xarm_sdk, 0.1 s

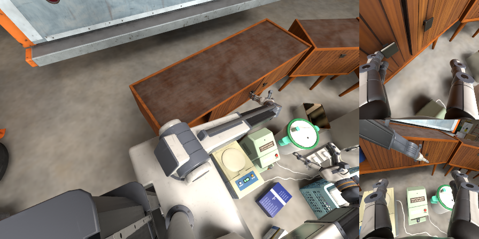R 627 -17 633, 27 90 -35, 95 -21 21, 126, tips 0 -75 146, 12 74 147, -12 74 147. L 773 400 439, 50 64 -59, 79 -61 0, 126, tips 0 75 146, 12 -78 145, -12 -74 147. Camera -13 58 1325, 19 42 -89, 91 -41 0
right.set_servo_cartesian([627.4, -16.6, 633.4, 148.5, -65.8, 106.9])
right.set_gripper_position(850)
right.move_thumb(0.0, -74.9, 145.6)
right.move_index(11.5, 73.6, 146.7)
right.move_middle(-11.5, 73.6, 146.7)
left.set_servo_cartesian([773.2, 399.6, 439.3, 179.7, -54.0, 52.5])
left.set_gripper_position(850)
left.move_thumb(0.0, 75.0, 145.5)
left.move_index(11.5, -78.2, 144.7)
left.move_middle(-11.5, -74.1, 146.5)

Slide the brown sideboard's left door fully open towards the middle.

right.set_servo_cartesian([627.5, -16.7, 633.3, 148.4, -65.8, 107.0])
left.set_servo_cartesian([775.2, 398.2, 440.1, 179.7, -54.1, 51.2])
left.set_gripper_position(804)
left.move_thumb(0.0, 75.2, 145.4)
left.move_index(11.5, -56.8, 151.6)
